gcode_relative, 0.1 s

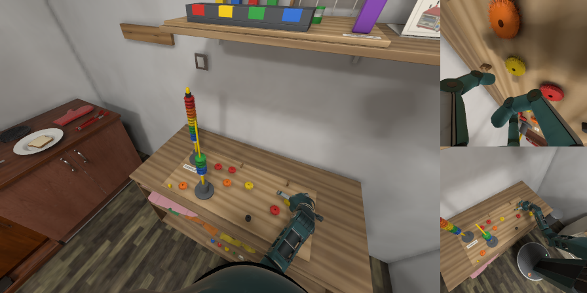R 600 -127 68, 56 29 -78, -69 69 -24, 64, tips 0 -43 144, -19 -11 99, -49 28 152. Base. Head 23 45. Camera 105 32 831, 65 28 -70, 40 -92 0

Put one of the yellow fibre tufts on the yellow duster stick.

G91 G1 X1.4 Y-4.5 Z-6.2 A-0.1 B-0.1 C-0.4 S64.3
